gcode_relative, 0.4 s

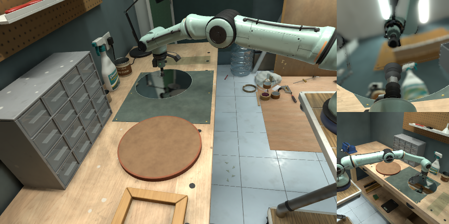R 935 -454 46, 3 -2 -100, 0 100 -2, 40. Camera 643 520 582, 23 -76 -61, -97 -19 -13

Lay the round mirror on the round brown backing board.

G91 G1 X-0.2 Y0.8 Z-35.1 A0.0 B0.0 C0.0 S0.0
